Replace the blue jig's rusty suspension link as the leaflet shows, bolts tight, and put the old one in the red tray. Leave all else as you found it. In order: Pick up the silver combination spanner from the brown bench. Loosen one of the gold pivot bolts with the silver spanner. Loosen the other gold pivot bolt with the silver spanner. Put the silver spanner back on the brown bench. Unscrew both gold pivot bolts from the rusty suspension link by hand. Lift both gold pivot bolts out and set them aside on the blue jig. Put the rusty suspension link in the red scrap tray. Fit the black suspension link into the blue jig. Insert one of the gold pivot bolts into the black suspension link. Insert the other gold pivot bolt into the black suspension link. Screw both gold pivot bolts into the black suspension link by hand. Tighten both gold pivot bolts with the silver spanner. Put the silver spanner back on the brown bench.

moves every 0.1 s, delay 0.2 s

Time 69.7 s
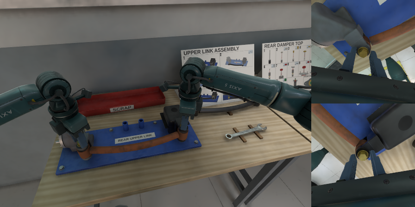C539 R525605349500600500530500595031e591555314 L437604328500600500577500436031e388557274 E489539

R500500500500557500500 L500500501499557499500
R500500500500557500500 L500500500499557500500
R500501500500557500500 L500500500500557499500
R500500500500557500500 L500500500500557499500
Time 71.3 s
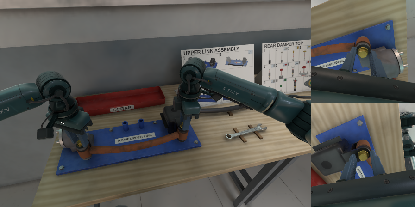C539 R525605349500600500510500400031e590562313 L437604328500600500404500529031e387552274 E489539

hold
hold
hold
hold
hold
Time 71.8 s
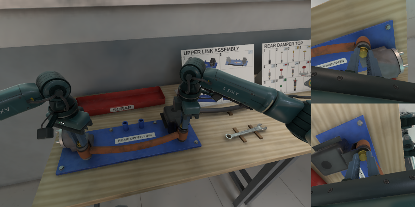C539 R525605349500600500510500400016e590562313 L437604328500600500404500529017e387552274 E489539

R500500500500491500500 L500500500500491500500
R500500500500469500500 L500500500500468500500
R500500500500450500500 L500500500501450501500
R500500500500444500500 L500500500501444501500
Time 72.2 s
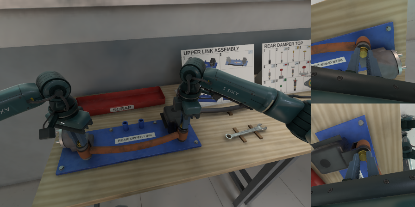C539 R525605349500600500522500402016e590562313 L437604328500600500401500517016e387552274 E489539

R500500500500443500500 L500500500501443501500
R500500500500443500500 L500500500500443501500
R500500500500443500500 L500500500500443501500
R500500500500443500500 L500500500501443501500
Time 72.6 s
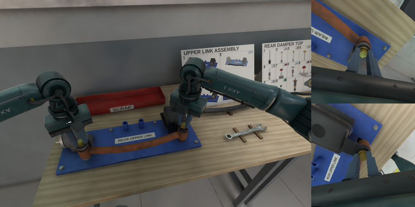C539 R525605349500600500588500452016e591560313 L437604328500600500422500437016e387553274 E489539

R500500500500442500500 L500500500501442501500e500500500
R500500500500442500500 L500500500500442501500
R500500500500443500500 L500500500500443501500
R500500500500443500500 L500500500501443501500
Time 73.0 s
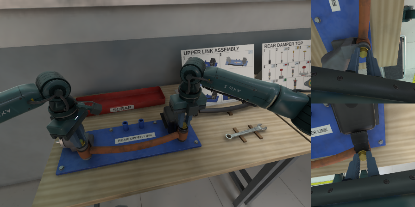C539 R525605349500600500593500536016e591558313 L437604328500600500498500400016e387555274 E489539

R500500500500443500500 L500500500501443501500
R500500500500443500500 L500500500500443501500
R500500500500443500500 L500500500500443501500
R500500500500442500500 L500500500501442501500
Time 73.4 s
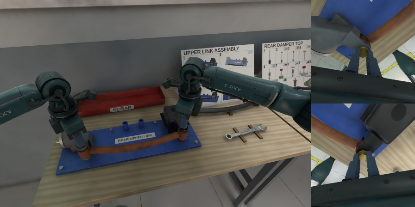C539 R525605349500600500533500595016e591556314 L437604328500600500575500434016e387556274 E489539

R500500500500443500500 L500500500500443501500
R500500500500443500500 L500500500500443501500
R500500500500442500500 L500500500500442501500
R500500500500443501500 L500500500500443501500
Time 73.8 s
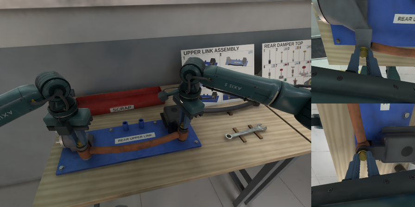C539 R525605349500600500449500586016e591555314 L437604328501600500599499515016e388559273 E489539

R500500500500443501500 L500500500500443501500
R500500500500443500500 L500500500500443502500
R500500500500443500500e500494501 L500500500500443502500
R500500500500443500500 L500500500500443501500
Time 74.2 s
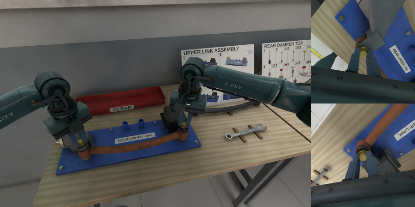C539 R525605349500600500401500515016e592553314 L437604328501600500552499586016e389561273 E489539

R500500500500451500500 L500500500500451500500
R500500500500473500500 L500500500500474500500
L500500500500493501500
hold
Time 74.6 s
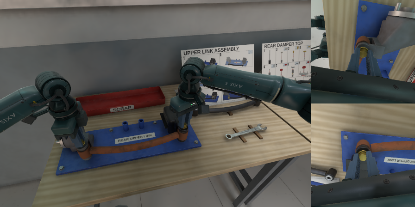C539 R525605349500600500417500444016e592552314 L437604328500600500479500598016e390564273 E489539

L500500500500500500500
R499500500500500500515 L500500500500500500515
hold
hold
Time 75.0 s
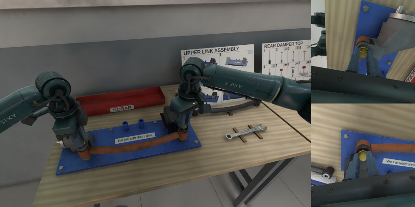C539 R525605349501600500419500442016e592552314 L437604328500600500477500597016e390564273 E489539

hold
R500500500500509500500 L500500500500509500500
R500500500500532500500 L500500500500531500500
R500500500500550500500 L500500500500550500500
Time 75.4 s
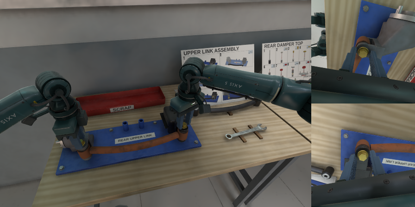C539 R525605349501600500418500443031e592552314 L437604328500600500479500598031e390564273 E489539

R500500500500556500500 L500500500499556499500
R501500500500557500500 L500500500499557499500
R501500500500557500500 L500500500500557500500
R500500500500557500500 L500499500500557500500
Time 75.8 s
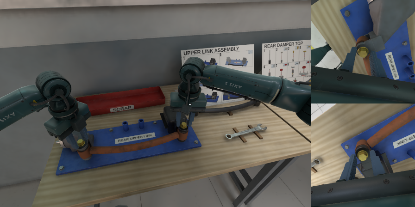C539 R525605349500600500401500513031e592553314 L437604328500600500550500587031e389562273 E489539

R500500500500557500500 L500500500500557499500
R500500500500557500500 L499500500499557499500
R500500500500557500500e500500500 L499500500499557500500
R500500500500557500500 L500500500500557500500
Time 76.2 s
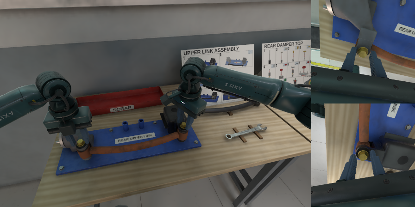C539 R525605349500600500446500584031e592554314 L437604328500600500598500518031e388560273 E489539

R500500501500557500500 L500500500500557499500
R500500500500558500500 L500500500499558499500
R500500500500557500500 L500500500499557499500
R500500500500557500500 L500500500500557499500
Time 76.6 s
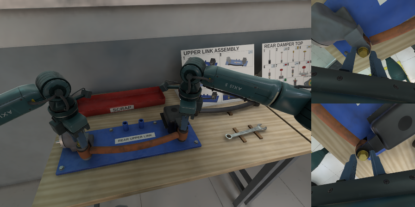C539 R525605349500600500530500595031e592555314 L437604328500600500577500436031e388557274 E489539

R500500500500557500500 L500500500500557500500
R500500500500557500500 L500500500500557500500
R500500500500558500500 L501500500499558499500
R500500500500557500500 L500500500499557499500
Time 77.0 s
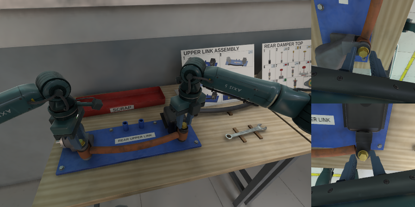C539 R525605349500600500592500538031e591557313 L437604328500600500501500400031e387555274 E489539

R500500500500557500500 L500500501500557500500
R500501500499557500500 L499500500500557500500
R500500500499557500500 L500500500499557500500
R500500500500557499500 L500500500499557500500
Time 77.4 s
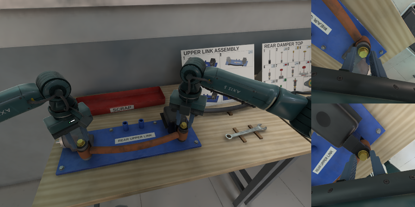C539 R525605349500600500589500454031e591560313 L437604328500600500424500436031e387554274 E489539

R500500500500558500500 L500500500499558499500
R500500500500548500500 L500500500500548499500
R500500500500526500500 L500499500500526500500
hold
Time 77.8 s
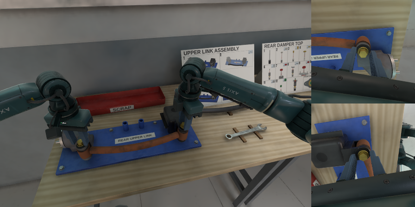C539 R525605349500600500523500403031e590562313 L437604328500600500401500515031e387552274 E489539

hold
R500500500500500500469 L500501500500500500469
hold
hold
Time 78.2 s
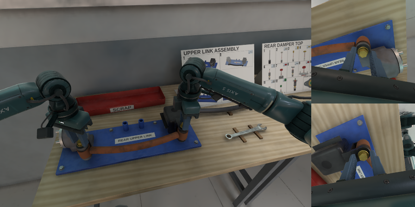C539 R525605349500600500510500400029e590563313 L437604328500600500404500529031e387552274 E489539

hold
R500500500500498500500 L500500500500498500500
R500500500500480500500 L500500500500481500500
R500500500500458500500 L500500500500459500500
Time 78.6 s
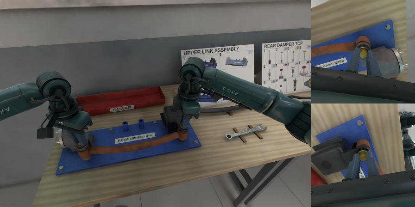C539 R525605349500600500510500400016e590563313 L437604328500600500404500529016e387552274 E489539

R500500500500447500500 L500500500501447500500
R500500500500444500500 L500500500501445501500
R500500500500443500500 L500500500501445501500
R500500500500443500500 L500500500501444501500e500500500
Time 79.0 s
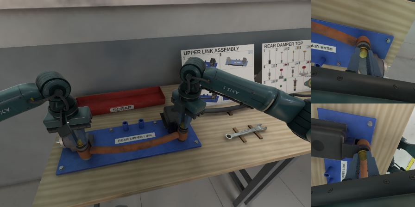C539 R525605349500600500567500425016e590561313 L437604328500600500405500468016e387553274 E489539

R500500500500443500500 L500500500500444501500
R500500500500444500500 L500500500500445501500
R500500500500444500500 L500500500501445501500
R500500500500443500500 L500500500501445501500
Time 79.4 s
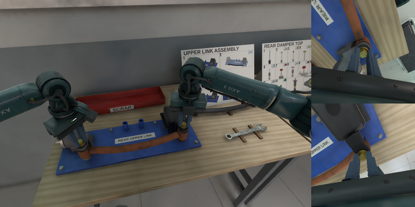C539 R525605349500600500600500502016e591559313 L437604328500600500462500408016e387554274 E489539

R500500500500443500500 L500500500500445501500
R500500500500444500500e502492501 L500500500500444500500
R500500500500444500500 L500500500501444501500
R500500500500443500500 L500500500500445501500
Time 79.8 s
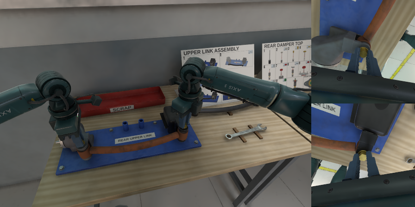C539 R525605349500600500563500577016e591557313 L437604328500600500543500410016e387556274 E489539

R500500500500444500500 L500500500500445501500
R500500500500444500500 L500500500501445501500
R500500500500443500500 L500500500501445501500
R500500500500443500500 L500500500500444501500
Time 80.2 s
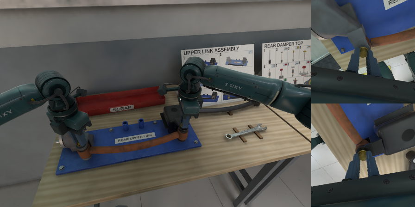C539 R525604349500600500483500599016e592554314 L437604328500600500596500472016e388558274 E489539

R500500500500444500500 L500500500500444501500e501500501
R500500500500443500500 L500500500500444501500
R500500500500443500500 L500500500500445501500
R500499500500445500500 L500500500500446501500
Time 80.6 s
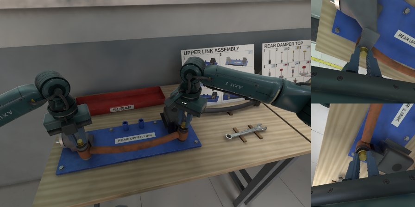C539 R525604349500600500414500551016e592553314 L437604328501600500584499554016e388559273 E489539

R500498500500463500500 L500498500500464501500
R500496500500486500500 L500496500500486501500
R500496500500497500500 L500496500500497500500
hold
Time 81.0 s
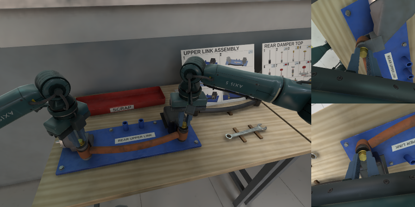C539 R525604349500600500401500488016e592552314 L437603328500600500536500593016e389561273 E489539

L500499500
hold
R500499500 L500499500
R500492500 L500493500
R500482500 L500485500e499491502
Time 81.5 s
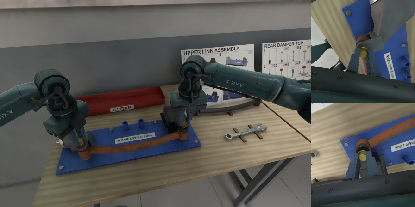C539 R525603349500600500401500487016e592552314 L437602328500600500535500594016e389560273 E489539

R500471499 L500475500e498480504
R500463499 L500467500e498474505
R498459500500502500500 L500464500e497468504
R497462501500505500500 L500465500e498466503
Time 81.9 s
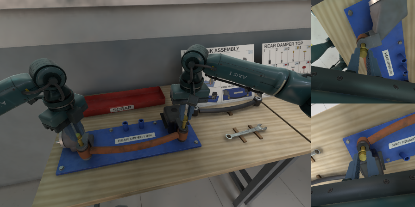C539 R525594349500600500401500488016e592549315 L437594328500600500535500594016e388556274 E489539

R491475504500514500500 L500473500e499472502
R484490508500525500500 L500482500e500483501
R480499511499531500500 L499491501e500492501
R479499512500532500500
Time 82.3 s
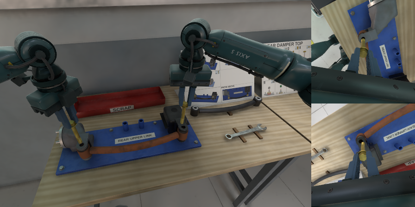C539 R522580350500600500400500504016e589542317 L437581328500600500535500594016e387542276 E489539

R479500511500532500500
R479500511501532500500
R479500510501532500500
R479500510500532500500
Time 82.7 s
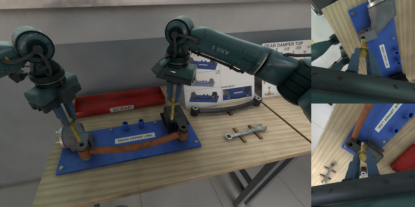C539 R513580355500600499414500550016e579542320 L437580328500600500535500594016e387541276 E489539

R480500510500532501500
R480500511500533500500
R479502511500533500500
R477506511500532500500
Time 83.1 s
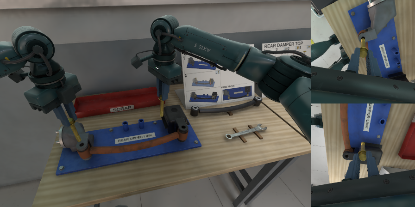C539 R504581359500600500448500585016e569541323 L437580328500600500535500594016e387541276 E489539

R475513513501532500500
R473520514501532500500
R474524513500529500500
R476524512500526500500
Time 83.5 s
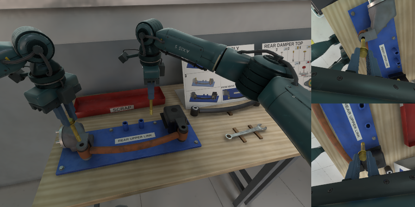C539 R493585365500600500496500600016e557541324 L437580328500600500535500594016e387541276 E489539

R481519509500520500500
R488512506501512500500
R494506503501506500500
hold
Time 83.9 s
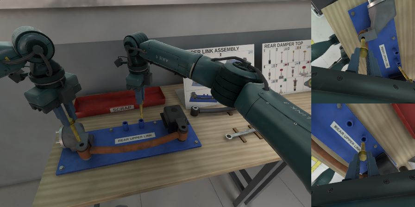C539 R484594369500600500530500595016e543545323 L437580328500600500535500594016e387541276 E489539

R500500500
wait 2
R501505501
R501511502
R501515501
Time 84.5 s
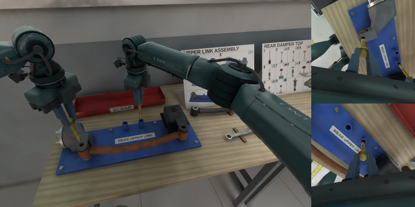C539 R483595370500600500533500594016e541545323 L437580328500600500535500594016e387541276 E489539

R500517500
R500518500
R500517500
R500515500
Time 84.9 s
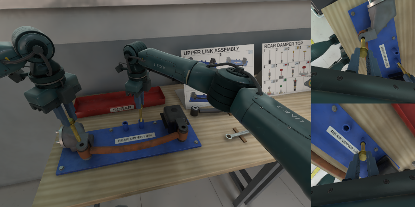C539 R483601370500600500533500594016e541548322 L437580328500600500535500594016e387541276 E489539

R500513500
R500508500
hold
hold
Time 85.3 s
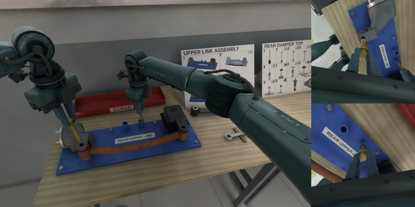C539 R483608370500600500533500594016e541551322 L437580328500600500535500594016e387541276 E489539

R500500500500500500520
hold
hold
hold
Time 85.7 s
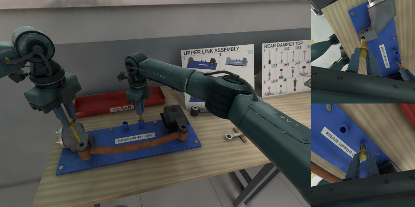C539 R483609370500600500533500594018e541552322 L437580328500600500535500594016e387541276 E489539

R500499500
R500493500
R500484499500501501500
R502478498500505501500
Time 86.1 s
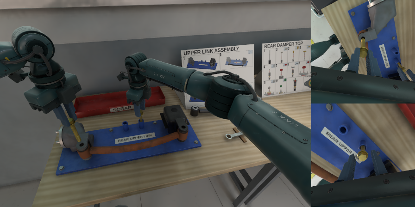C539 R483609370500600500533500594036e541552322 L437580328500600500535500594016e387541276 E489539

R504477496501510502500 L501499500
R508484492502519503500 L505499506
R512494489502528504500 L511499514
R514499488503532506500 L520500525
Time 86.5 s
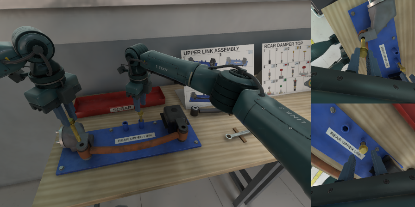C539 R484601369498600501540500591036e544548323 L437580328500600500535500594016e387541276 E489539

R514500488503533506500 L528500535
R514500488503533506500 L533502541
R513500487502533506500 L534505543501500501500
R514500487502533505500 L531511539
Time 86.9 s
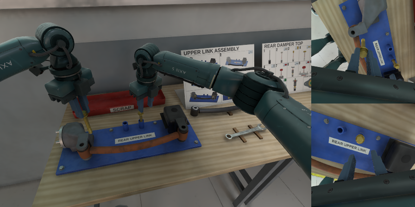C539 R490599364492599508577501564036e559551323 L445580339501600499535501594016e397540285 E489539

R515500488503533505500 L527517534
R515502487502533507500 L522523529
R515504486502533508500 L520525525
R516507486501533509500 L516521519
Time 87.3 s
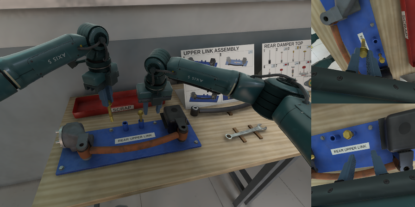C539 R496599359490598517598507519036e571554321 L459584356500600499535501594016e418540296 E489539

R516508485500532510500 L510515513
R516510485500531511500 L504508507
R517511484501532512500 L501503503
R517511484501532512500
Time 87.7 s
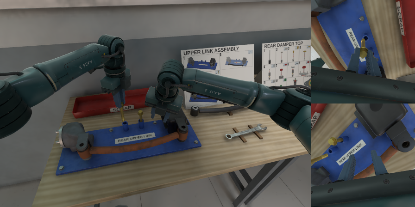C539 R503601352486596525593521471036e582559317 L465593365500600500535500594016e432543299 E489539

R517511485500531512500
R515510487500528511500
R514509488500524509500
R510507491500518507500
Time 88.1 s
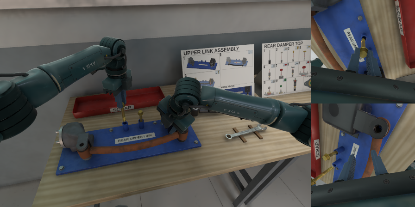C539 R510606346483593533564536432036e593565310 L466594366500600500535500594016e433543299 E489539

R506504495500511504500
R503502497500505502500
hold
hold
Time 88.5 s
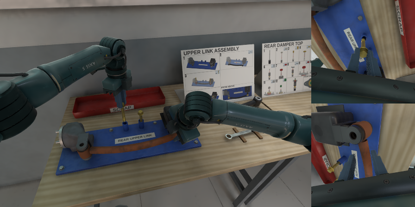C539 R515609342483591538539542418036e598568306 L466594366500600500535500594016e433543299 E489539

L500506501
L500512503
L500516502
L501517501
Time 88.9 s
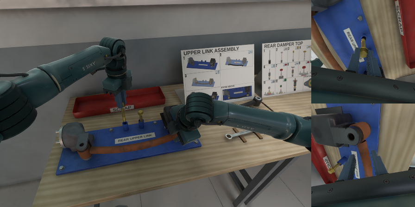C539 R515609341483591539537542418036e598569305 L466595366500600500535500594016e433544299 E489539

L500517500
L500517500
L500516500
L500512500
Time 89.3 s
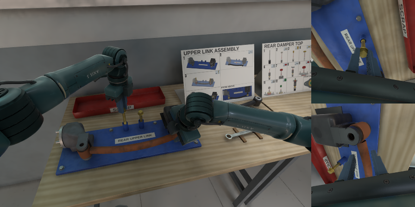C539 R515609341483591539538542418036e598568305 L466602367500600500535500594016e434547299 E489539

L500506499
hold
L500500500
hold
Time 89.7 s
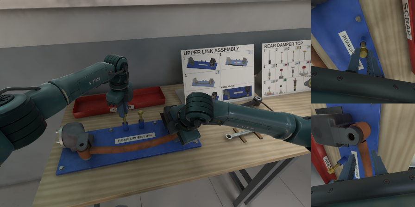C539 R515609341483591539538542418036e598568305 L466608367500600500535500594016e435550299 E489539

hold
L500499500500500500520
hold
hold
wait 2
